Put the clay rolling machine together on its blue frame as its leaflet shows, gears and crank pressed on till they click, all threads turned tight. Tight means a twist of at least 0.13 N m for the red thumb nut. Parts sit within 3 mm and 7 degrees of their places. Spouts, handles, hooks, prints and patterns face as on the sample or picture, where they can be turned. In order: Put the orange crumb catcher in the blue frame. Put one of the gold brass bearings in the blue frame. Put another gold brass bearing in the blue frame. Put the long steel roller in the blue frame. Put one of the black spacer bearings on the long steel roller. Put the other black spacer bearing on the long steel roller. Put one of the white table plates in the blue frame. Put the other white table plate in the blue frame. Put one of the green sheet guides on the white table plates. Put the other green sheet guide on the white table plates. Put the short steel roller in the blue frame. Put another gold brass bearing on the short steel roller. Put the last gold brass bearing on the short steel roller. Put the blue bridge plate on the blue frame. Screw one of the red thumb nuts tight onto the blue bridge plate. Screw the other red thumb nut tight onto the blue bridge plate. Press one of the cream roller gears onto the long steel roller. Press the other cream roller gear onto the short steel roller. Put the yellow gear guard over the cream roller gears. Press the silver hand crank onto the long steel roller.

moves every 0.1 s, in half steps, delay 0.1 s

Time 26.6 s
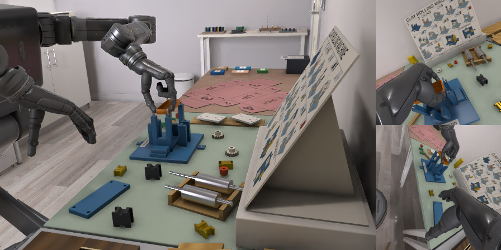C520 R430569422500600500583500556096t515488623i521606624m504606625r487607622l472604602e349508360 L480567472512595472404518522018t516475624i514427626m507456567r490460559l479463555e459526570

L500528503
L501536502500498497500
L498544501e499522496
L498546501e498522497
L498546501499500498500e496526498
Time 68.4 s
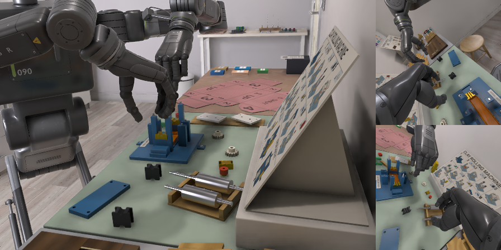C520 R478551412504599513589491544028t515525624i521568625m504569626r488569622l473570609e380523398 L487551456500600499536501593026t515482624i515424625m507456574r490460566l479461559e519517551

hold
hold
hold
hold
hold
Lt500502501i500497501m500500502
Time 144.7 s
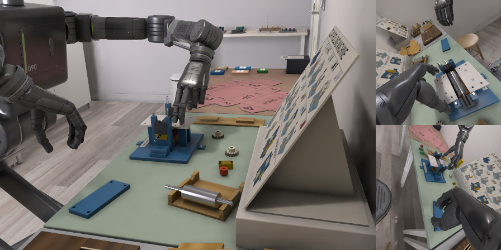C520 R430569421500600500583500556029t515525625i521569626m504569625r487570621l472572610e338516381 L495573478486599504526500596096t515509624i524397625m506397625r490460566l478461559e476525568

hold
hold
L497476502t500493501i499507501m500505500
L497456505t500488501i499513501m500511500
L492448516499500498500t500488500i500513500m500512500
L485452532498500497500t500491500i500510500m500512500
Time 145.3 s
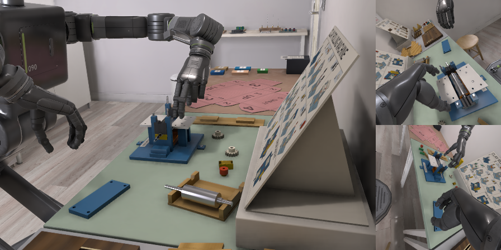C520 R430569421500600500583500556029t515525625i521569626m504569625r487570621l472572610e338516381 L494567479486599504526500596079t515500625i523407626m506405625r490460566l478461559e476522570

L478458550496500495500t500491500i500510500m500512500e496476559
L472464565496500495500t500489500i500511500m500512500
L465470576493500495500t500490500i500510500m500512500
L461476584492500493500t500491500i500511500m500512500
L461486589494500492500t500491500i500511500m500512500
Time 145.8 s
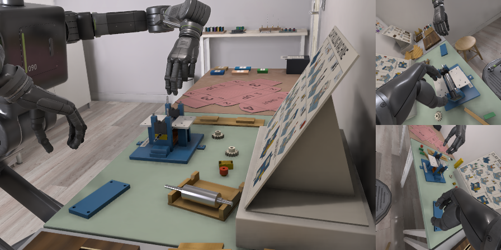C520 R430569421500600500583500556029t515525625i521569626m504569625r487570621l472572610e338516381 L487557495491600499526503596047t515485625i524423626m506423626r490460566l478461559e472518592

L459496591495500494500t500490500i500506500m500505500e460500598
L461520587495502494500t500500499e455508591
L467546577495502494500t500494499i500505499m500504499r500500499e452520581
L475570555t500497500i500502500m500502500r500499500
L485584532499500498500t500495499i500503499m500502499
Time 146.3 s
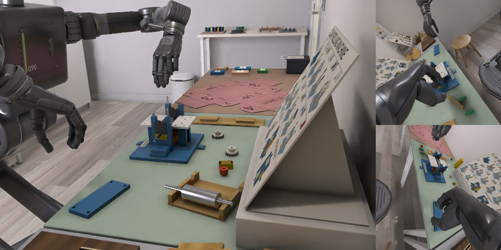C520 R430569421500600500583500556029t515525625i521569626m504569625r487570621l472572610e338516381 L478563517498600494527506596029t515477624i524433625m506433625r490460566l478461559e460522615

L494588515t500489498i499505499m500505499r500499498l501500498
L499576506t499499500i500499500m500499500r500501500l501500500
L501556502m500499501r500501501
L498538501t500505501m500497501
L498518501l500500501e502500499
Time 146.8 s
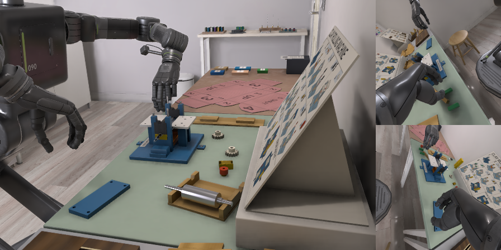C520 R430569421500600500583500556029t515525625i521569626m504569625r487570621l472572610e338516381 L476583519498600494527506596023t515472624i523433625m506433625r490460566l479461559e459530616

hold
hold
hold
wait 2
L501498502
L503498500
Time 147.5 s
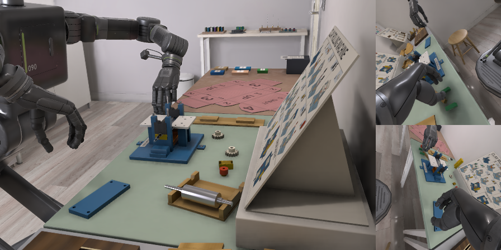C520 R430569421500600500583500556029t515525625i521569626m504569625r487570621l472572610e338516381 L476585519498600494527506596026t515474624i524433625m506433625r490460566l479461560e459529616

hold
hold
hold
L498512501
L498526501
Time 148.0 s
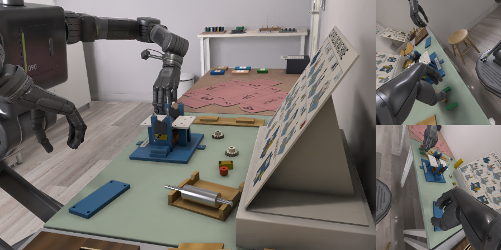C520 R430569421500600500583500556029t515525625i521569626m504569625r487570621l472572610e338516381 L477586519498600494527506596026t515474624i524433625m506433625r490460566l479461560e459530616

L500532503
L500532503
L498528501
L498524501
L500512500
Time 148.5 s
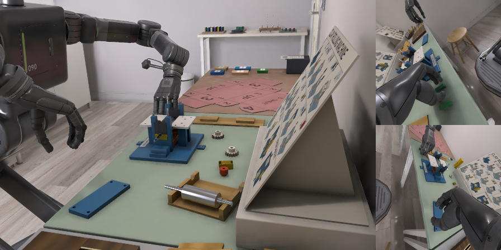C520 R430569421500600500583500556029t515525625i521569626m504569625r487570621l472572610e338516381 L477594519498600494527506596026t515474624i524433625m506433625r490460566l479461560e459534615

hold
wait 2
Lt500495500i500505500m500505500
hold
Lt500495500i500505500m500505500
Lt500496500i500505500m500506500
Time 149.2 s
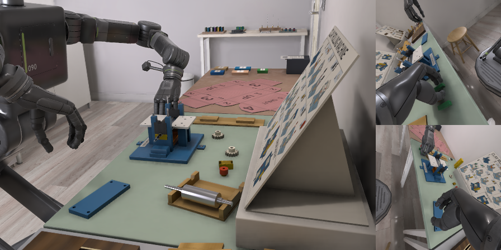C520 R430569421500600500583500556029t515525625i521569626m504569625r487570621l472572610e338516381 L477594519498600494527506596017t515470624i524437625m506437626r490460566l479461560e459534615

Lt500496500i500505500m500505500
Lt500496500i500505500m500506500
L500500503t500496500i500505500m500506500
Lt500496500i500506500m500506500
Lt500497499i500502499m500502499
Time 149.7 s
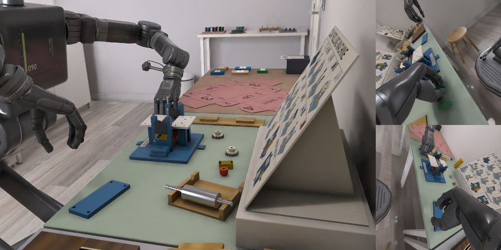C520 R430569421500600500583500556029t515525625i521569626m504569625r487570621l472572610e338516381 L477594519498600494527506596007t515466625i524443626m506444626r490460566l479461560e459534615

Lt500491497i499503498m499504497r500499498l500500498
Lt501484494i498505497m499506496r500500497
Lt502484494i498507497m499507496r500500497l501500497
Li499508497m500508496r500500497
Lr500500497l501500498
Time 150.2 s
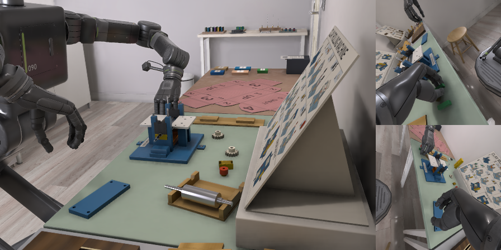C520 R430569421500600500583500556029t515525625i521569626m504569625r487570621l472572610e338516381 L477595520498600494527506596005t515464624i523443625m506445625r490460564l479461557e459534615

Lt501485495r500500497l500500498
Lr500500497l500500498
hold
Lr500500498l501501500
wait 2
Ll501501501
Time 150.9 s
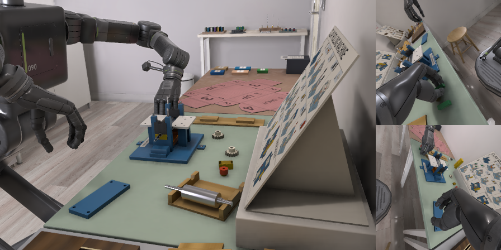C520 R430569421500600500583500556029t515525625i521569626m504569625r487570621l472572610e338516381 L477595520498600494527506596004t516464624i524444625m507445625r491460559l480462555e459534615

hold
Ll501501501
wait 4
L500490500
L500482500
L499470498
L499458493
L498444481e511476491
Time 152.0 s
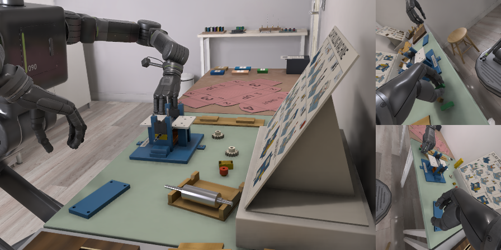C520 R430569421500600500583500556029t515525625i521569626m504569625r487570621l472572610e338516381 L477588519498600494527506596004t516464624i524444625m507445625r491460559l480462555e459532615

L495434471e518472481
L494426464e521470476
L496420460e524468469
L497416457e524466466
L496412452e525462460
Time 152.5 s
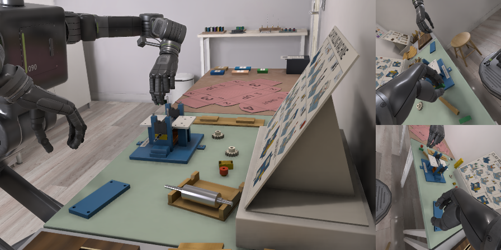C520 R430569421500600500583500556029t515525625i521569626m504569625r487570621l472572610e338516381 L476568508498600494527506596004t516464624i524444625m507445625r491460559l480462555e465523608

L492412445e527460451
L493424442e525462447
L492482448
L494540457
L497574477
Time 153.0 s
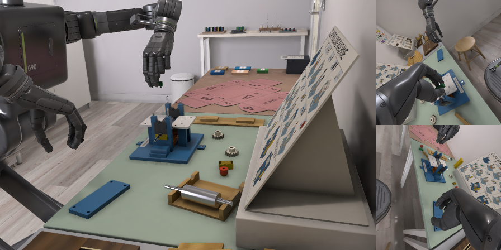C520 R430569421500600500583500556029t515525625i521569626m504569625r487570621l472572610e338516381 L474559494498600494527506596004t516464624i524444625m507445625r491460559l480462555e471518595

L501578494
L500562503
L498540504
L498518501e500504500
Le500496500
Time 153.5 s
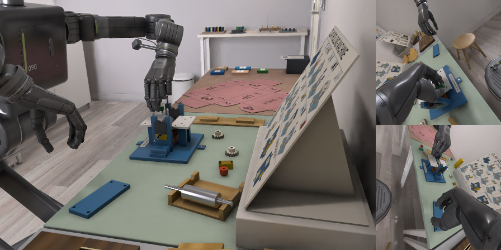C520 R430569421500600500583500556029t515525625i521569626m504569625r487570621l472572610e338516381 L474574493498600494527506596004t516464624i524444625m507445625r491460559l480462555e471525594

hold
hold
L497502500508502494500
L496506498515506490500
L496506498
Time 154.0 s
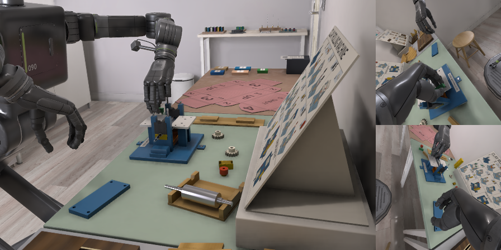C520 R430569421500600500583500556029t515525625i521569626m504569625r487570621l472572610e338516381 L474574493502600500529500596004t516464624i524444625m507445625r491460559l480462555e472523592

L498508501503502498500
L498504504502500499500
L498500504
hold
hold
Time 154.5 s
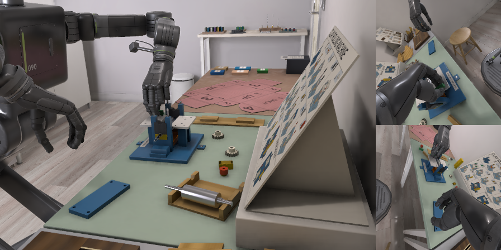C520 R430569421500600500583500556029t515525625i521569626m504569625r487570621l472572610e338516381 L474576493503600502530497595004t516464624i524444625m507445625r491460559l480462555e473523591

L498500501
L500502503
hold
hold
hold
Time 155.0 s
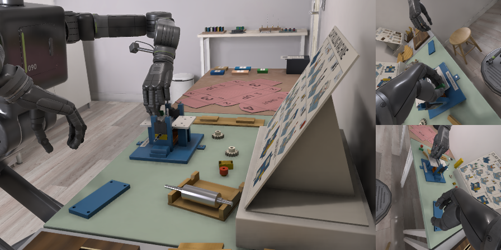C520 R430569421500600500583500556029t515525625i521569626m504569625r487570621l472572610e338516381 L474576493503600502530497595004t516464624i524444625m507445625r491460559l480462555e473524591

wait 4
Lt500492498i499504499m500504498
Lt500501500i500501500m500501500
Li500499500m500499500
Lt500501500i500498500m500498500
Lt500501500i500497500m500497500
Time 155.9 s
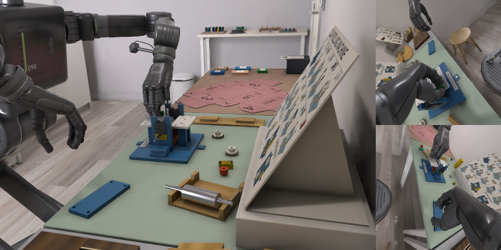C520 R430569421500600500583500556029t515525625i521569626m504569625r487570621l472572610e338516381 L474576493503600502530497595008t515466624i524443625m507443626r491460559l480462555e472524591

Lt500502500i500496500m500497500
Lt500505500i500493500m500493500r500500502l500500501
Lt500503500i500493500m499495500l499499503
Li499494500r500500505
hold
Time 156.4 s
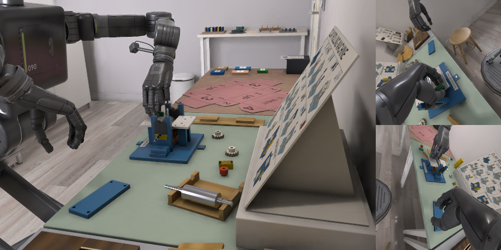C520 R430569421500600500583500556029t515525625i521569626m504569625r487570621l472572610e338516381 L474576493503600502530497595019t515470624i524436625m506437625r491461562l479462558e472524591

Lr499499503
Lr499500502l500499501
Li500500501r500500502
Lr500500501
hold
R500490503 Li500501500
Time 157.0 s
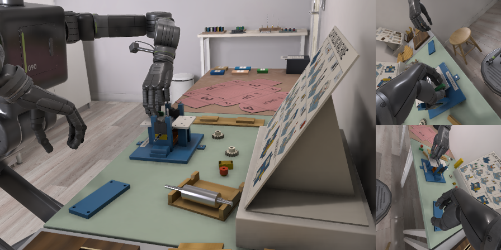C520 R430569421500600500583500556029t515525625i521569626m504569625r487570621l472572610e338516381 L474576492503600502530498595019t515470624i523435626m506437626r490460566l478461559e473523591

R500478503
R498462501 Li501501500
R498448501
R500438503
R500436503
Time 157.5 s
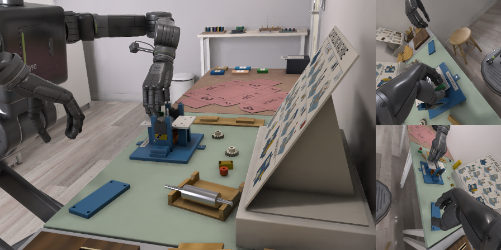C520 R430560421500600500583500556029t515525625i521569626m504569625r487570621l472572610e338516381 L474576493503600502530498595019t515470624i524436626m506437626r490460566l478461559e472523591

R500442503
R500458503
R500476503 Li500501500
R498488501
hold
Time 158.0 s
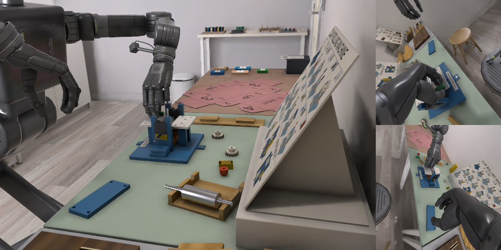C520 R430549421500600500583500556029t515525625i521569626m504569625r487570621l472572610e340516381 L474576493503600502530498595019t515470624i524436626m506437626r490460566l478461559e472524591

hold
hold
R501498502 Li499500500
R509498498500498500500
R523500490502492499500
R539500482503486500500
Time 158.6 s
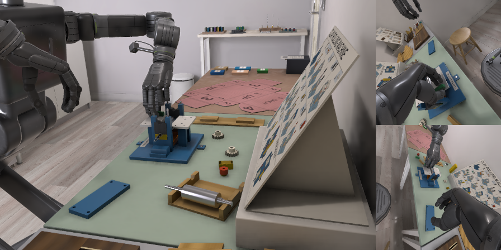C520 R432549420500600501581499558029t515525625i521569626m504569625r487570621l472572610e342517380 L474576493503600502530498595018t515470624i523437626m506437626r490460566l478461559e472524591

R553502476503482500500
R563502473502478499500e573514486
R569504474500474500500e583504489 Li501500500
R571504477500472500500e586496493
R569504481497472500500e583494499
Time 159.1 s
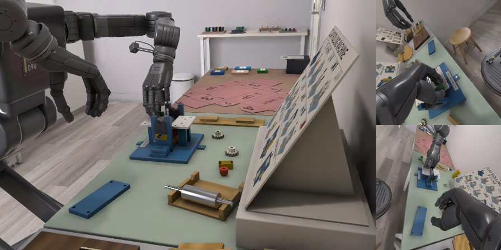C520 R449550413499600503566498575029t515525625i521569626m504569625r487570621l472572610e362520377 L474576492503600502530498595018t515470624i524437625m506437625r490460566l478461559e473524591

R564502485496474498500e576490503 Li500499500
R553502489496480498500e565490505
R538500493496484498500e548492506
R525498496497490500500e532494505 Li500499500
R512496499499496498500
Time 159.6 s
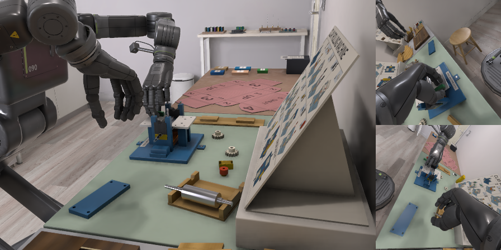C520 R463551409500600500552500586029t515525625i521569626m504569625r487570621l472572610e378517378 L474576493503600502530497595018t515470624i524437625m506437625r490460566l478461559e472523591

L497500502
hold
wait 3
Li500500501
R495496504
hold
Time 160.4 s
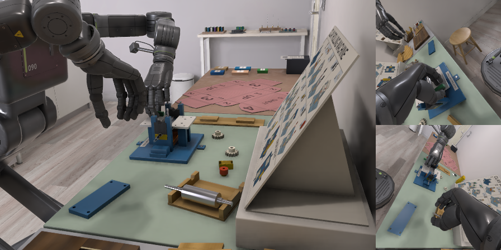C520 R463551409500600500552500586029t515525625i521569626m504569625r487570621l472572610e378517378 L474576493503600502530498595018t515470624i524437625m506437625r490460566l478461559e472523591

hold
R500498503 L500498503
L500486503
L498472501
L497454502
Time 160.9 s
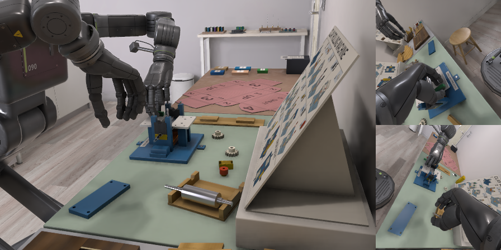C520 R463551409500600500552500586029t515525625i521569626m504569625r487570621l472572610e378517378 L474574493503600502530497595018t515470624i524437626m506437625r490460566l478461559e472522591

L499440506499500498500
L502432522496500495500e493466523
L503438543494500492500
L506478566492500486500
L509522582489500483500
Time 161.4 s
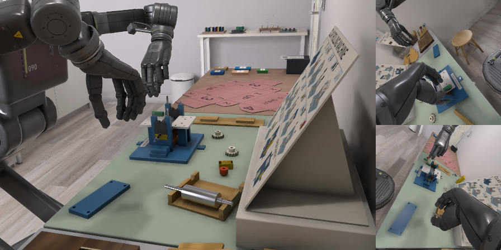C520 R463551409500600500552500586029t515525625i521569626m504569625r487570621l472572610e378517378 L475560499508600498530499595018t515470624i524437626m506437625r490460566l478461559e469517601

L510550587489498483500
L509556582489498483500
L507558576490500485500e441522577
L506558572492500486500
L508554565492500486500
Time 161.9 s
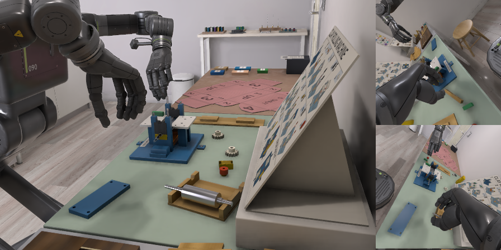C520 R463551409500600500552500586029t515525625i521569626m504569625r487570621l472572610e378518378 L478574520523597489529504596018t515470624i524437626m506437625r490460566l478461559e453524624

L506548556493500488500
L502538539497500492500
L502528522498500497500
L502514509499500498500
hold
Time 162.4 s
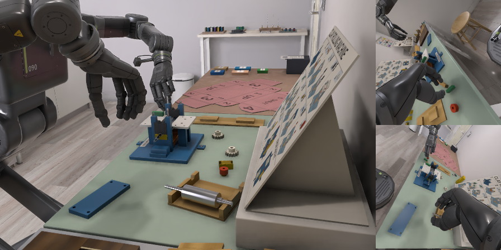C520 R463551409500600500552500586029t515525625i521569626m504569625r487570621l472572610e378518378 L479584531531594484529507595018t515470624i524437626m506437625r490460566l478461559e445527631

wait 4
L497498500
hold
hold
hold
L498510501
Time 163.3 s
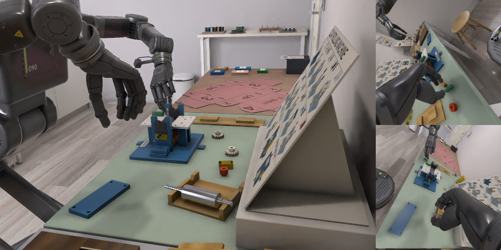C520 R463551409500600500552500586029t515525625i521569626m504569625r487570621l472572610e378518378 L479585531531594484529506595018t515470624i524437626m506437625r490460566l478461559e445527631

L498524501
L500530503
L500530503499502498500
L498528501
L497524500
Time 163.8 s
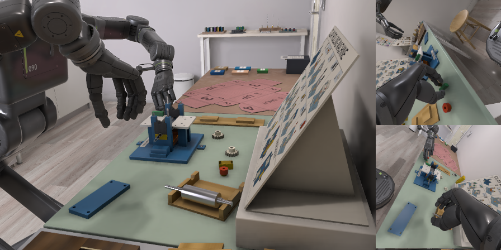C520 R463551409500600500552500586029t515525625i521569626m504569625r487570621l472572610e378518378 L480592531531594484530507595018t515470624i524437626m506437625r490460566l478461559e445530630

L498514501
L498502501
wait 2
Lt500497500i500505500m500503500
Lt500495500i500507500m500505500
Li500507499m500505500
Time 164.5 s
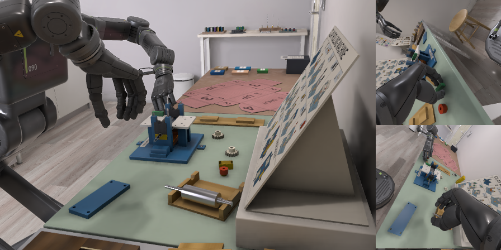C520 R463551409500600500552500586029t515525625i521569626m504569625r487570621l472572610e378518378 L479594531531594484530507595015t515469624i524439626m506438626r490460566l478461559e445530630

Lt500495500i500508499m500506500
Lt500495500i500507500m500506500
Lt499500500i500501500m500506500
Lt500493498i499502498m500502498
Lt501487495i498505496m500504496r500499498l501500498
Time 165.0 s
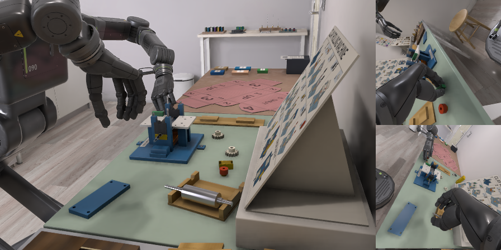C520 R463551409500600500552500586029t515525625i521569626m504569625r487570621l472572610e378518378 L479594531531594484530507595007t515467625i524446627m506445627r490460566l478461559e445530630

Lt502481493i498507496m500505496r500500497
Lt502483494r500500497l501500497
Li498509497m499508497r500500497
Lr500500497l501500498
Lr500500497l500500498
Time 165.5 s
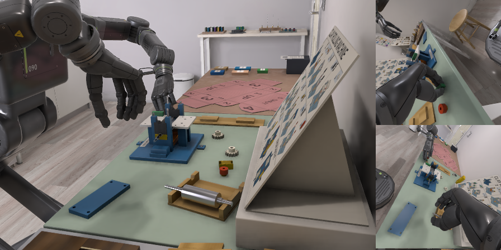C520 R463551409500600500552500586029t515525625i521569626m504569625r487570621l472572610e378518378 L479594531531594484530507595004t515464624i524445626m506444625r490460562l479460556e445530630

Ll501502499
hold
hold
Lr500499499l501501501
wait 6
L498492501
L498484501
L498472501
